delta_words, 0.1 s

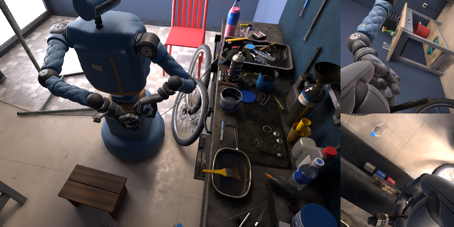R -133 763 584, 98 1 -18, 1 99 10, 0, tips 15 37 106, 24 53 109, 6 44 63, -14 42 56. L -128 789 643, -24 81 -53, 94 32 6, 15, tips 17 -24 107, 26 -68 109, 6 -43 75, -13 -40 66. Camera 876, 0 76 65, 100 0 0

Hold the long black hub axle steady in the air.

R right 0t507516492i498483486m500501500r500501500 L right 1 up 3 away 2 open 1t500501500i500500499m500500500r500500500
